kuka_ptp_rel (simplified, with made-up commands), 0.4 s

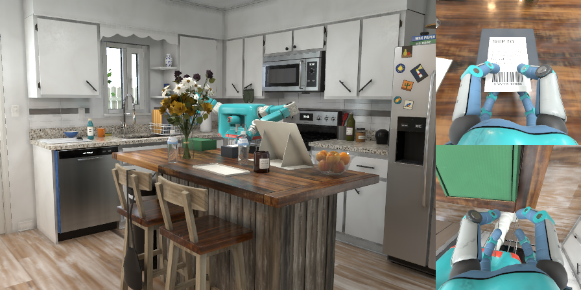R joints 125 67 -111 117 -54 60 16, 389 -178 1122, 1 20 -98, -74 -66 -14, 40, tips 0 -27 123, 27 0 123, 0 26 123, -26 0 123. L joints 58 94 -76 118 -147 30 28, 523 423 1008, 79 -8 -61, 37 -74 56, 43, tips 0 28 123, 28 0 123, 0 -28 123, -28 0 123. Torso joints 489. Base. Camera 2560 2239 1340, -70 -70 -12, -71 71 0

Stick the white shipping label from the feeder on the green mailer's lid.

R: GRIP(40.0)
L: PTP_REL {A1 -0.49, A2 0.31, A3 0.21, A4 0.48, A5 -0.62, A6 0.01, A7 0.54}
L: GRIP(27.7)
L: SET_thumb({thumb_x 0.0, thumb_y -10.0, thumb_z 0.1})
L: SET_index({index_x -7.1, index_y 0.0, index_z 0.0})
L: SET_middle({middle_x 0.0, middle_y 8.6, middle_z -0.1})
L: SET_ring({ring_x 7.1, ring_y 0.0, ring_z 0.0})
